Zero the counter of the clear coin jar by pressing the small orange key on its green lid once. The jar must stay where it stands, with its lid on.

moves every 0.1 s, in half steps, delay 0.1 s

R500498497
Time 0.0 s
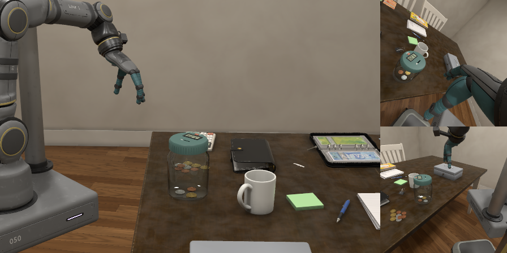C519 R461615642500600500570500429081t513490603i518589604m503590605e399558593

Rt506503501i500503499m500501500
Rt531522501i501508497m500508499
Rt549548489i503521488m500519496
Rt544570472i504527481m500530487
Rt511576460i504523481m500529483
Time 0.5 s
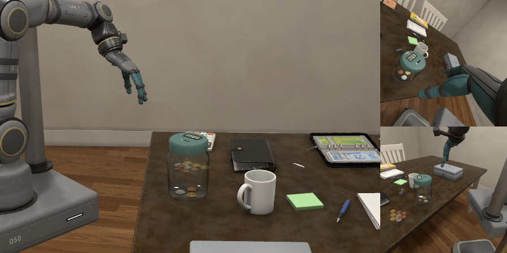C519 R461615642500600500570500429058t567542589i521612591m503614598e399558593

Rt487557467i502514486m500516489
Rt484529483i501503497m500508493
Ri501502498m500502498
Rt495498504i501494506m500482512
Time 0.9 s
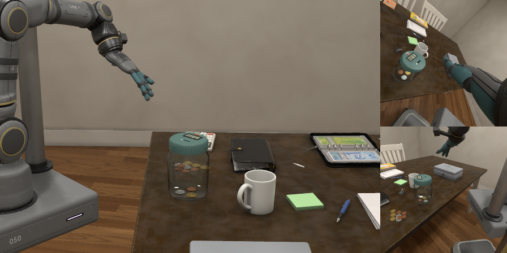C519 R461615642500600500570500429026t552583565i523618585m503625589e399558593

Rt491491511i502484512m501433513
Rt484486513i501477516m501411481
Rt480486510i501481511m501429455
Ri500489506m501469455
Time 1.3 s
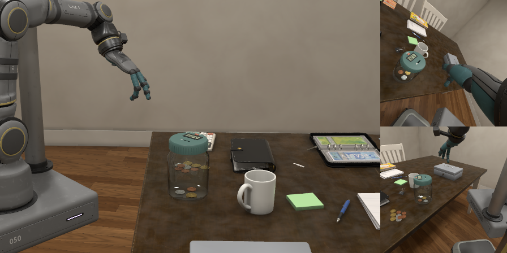C519 R461615642500600500570500429000t533570579i524596600m504534570e399558593

Rt491497500i500495502m500495477
Rt498497500
Rm500501495
R507500498500496500500t500497501
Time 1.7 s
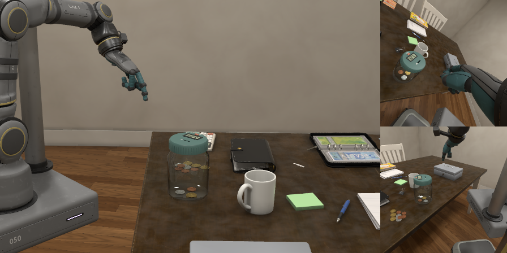C519 R461615642500600500570500429000t528567579i524593602m504533557e399558593

R517504498500488500500t500498501
R531508498500476500500t499499500
R542510497500466500500
R551512499501460498500
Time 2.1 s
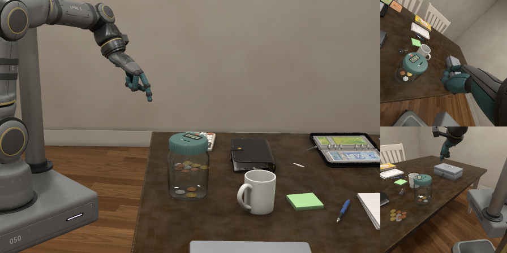C519 R465616643500600499578500437000t528565579i524593602m505534554e399558593

R556514499501456498500
R556516499501456498500
R556516499500454500500
R554518498500454500500
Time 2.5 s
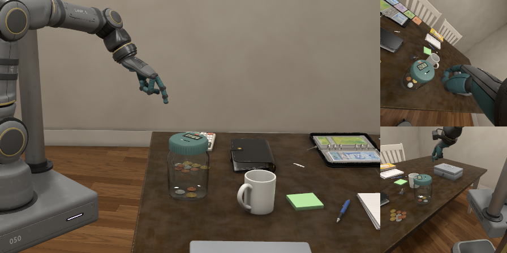C519 R474619643500600500591500458000t527565579i524593602m505534554e400558592

R554520498500454500500
R554524498503456500500
R553526500503456500500
R550530500501456498500
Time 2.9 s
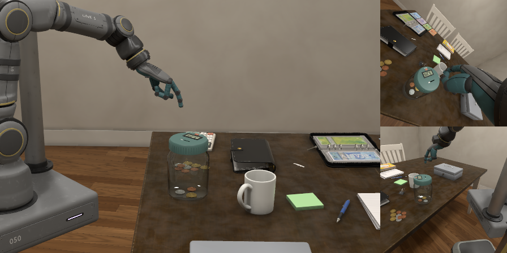C519 R483623644500600500599500483000t527565579i524593602m505534554e401558592

R547534498500456500500
R543538500500456500500
R538542499502456501500
R531544498501458498500
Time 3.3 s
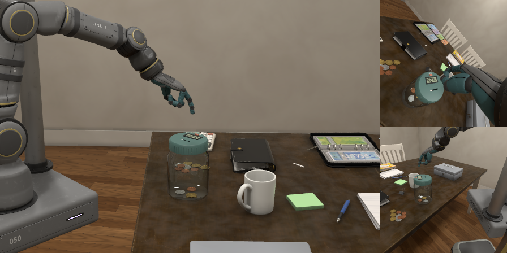C519 R491629644499600499600501509000t527565579i524593602m505534554e405559593

R522542497501460498500
R514536495501468498500
R507530498501474498500
R502520497
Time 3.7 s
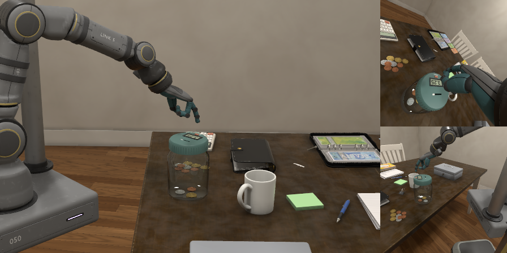C519 R494636644500600500596500529000t527565579i524593602m505534554e408560594

hold
R500502497500498500500
hold
hold
R500498497
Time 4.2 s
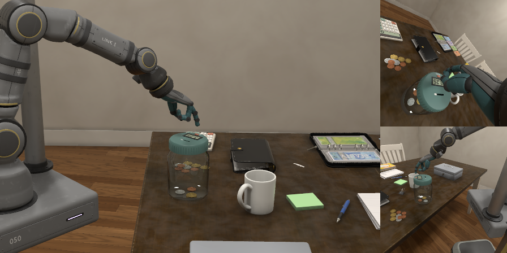C519 R494637644500600500595500532000t527565579i524593602m505534554e409560594

R500500497
R498504496
R498508496
R497510498
R500510497
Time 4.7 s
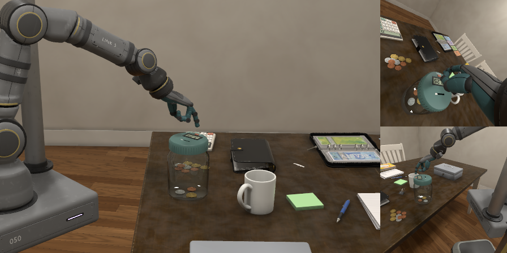C519 R494639644500600500595500532000t527565579i524593602m505534554e409560594

R500510497
R500510497
R498512496
R498512496
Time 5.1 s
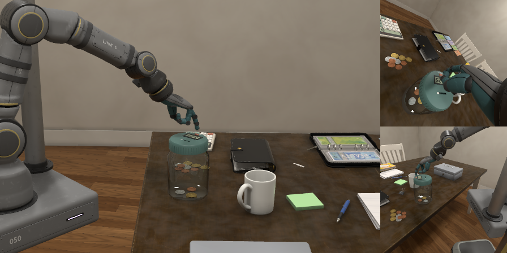C519 R494641644500600500595500532000t527565579i524593602m505534554e410560594

R498512496
R500512497
R498510499
R498510499
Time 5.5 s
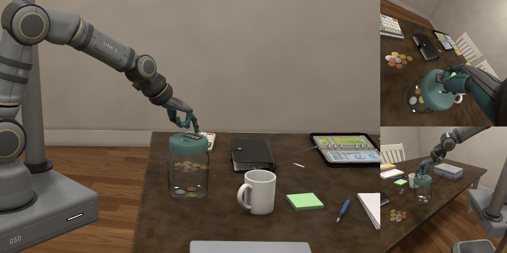C519 R494643644500600500595500532000t527565579i524593602m505534554e410560595

R498510499
R500510497
R500510497
R500498497500500500500i500499501
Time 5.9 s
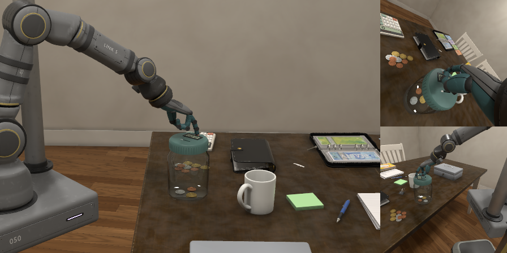C519 R494644644501600500595499532000t527565579i524594601m505534554e411560595

Ri500498501
Ri500497501
hold
hold
Ri500498501
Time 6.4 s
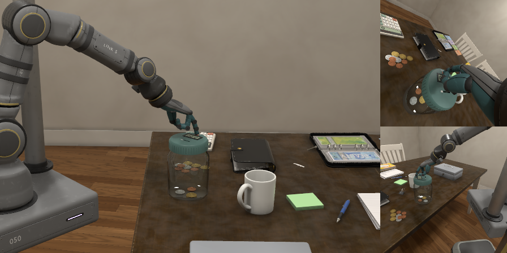C519 R494643644501600500595499532000t527565579i524592602m505534554e410560595

hold
R500482497500498503500
R500458497
R500424497
R500394497500500500500i500501500
R500380497
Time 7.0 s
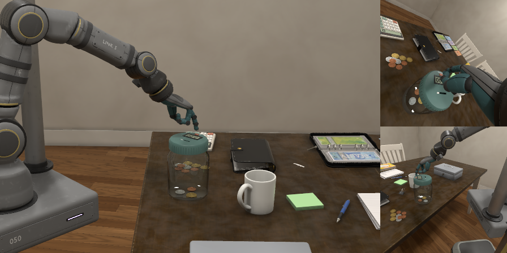C519 R494634644500600500595500532000t527565579i524591603m505534554e407559593

R500382497i500501499
R500412497
hold
R500482497
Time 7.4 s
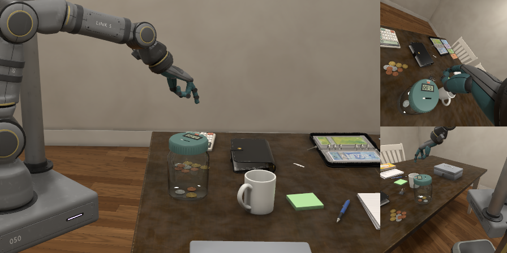C519 R494618644500600500595500532000t527565579i524592602m505534554e404558591

hold
R500498497
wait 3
R501498496
R499498494
hold
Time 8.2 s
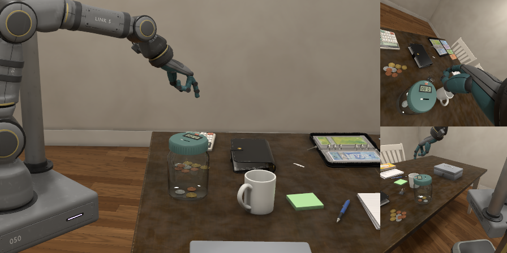C519 R494617644500600500595500532000t527565579i524592602m505534554e404558591

hold
hold
hold
hold
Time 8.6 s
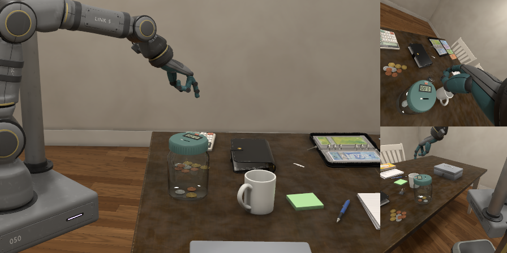C519 R494617644500600500595500532000t527565579i524592602m505534554e404558591

hold
hold
hold
hold
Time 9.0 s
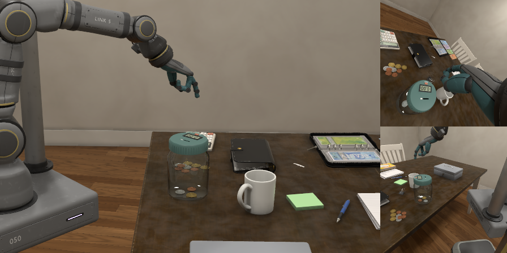C519 R494617644500600500595500532000t527565579i524592602m505534554e404558591

hold
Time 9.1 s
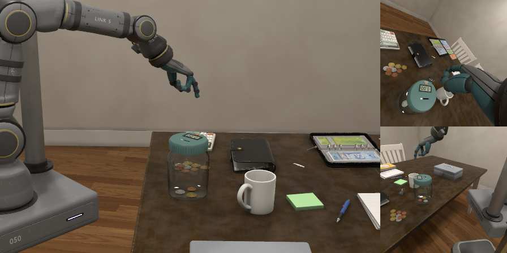C519 R494617644500600500595500532000t527565579i524592602m505534554e404558591

hold
hold
hold
hold
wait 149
done
